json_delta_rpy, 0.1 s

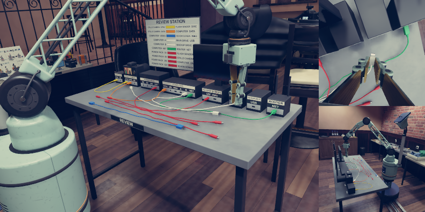R 735 -404 75, 0 1 -100, -47 -88 -1, 16. Base. Camera -250 -874 466, 67 65 -36, 67 -74 -8

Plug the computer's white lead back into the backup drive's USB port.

{"arm": {"position": {"x": 0.2, "y": -9.0, "z": -1.5}, "rotation": {"roll": 0.2, "pitch": -0.1, "yaw": 6.7}, "grip": 0.00}}
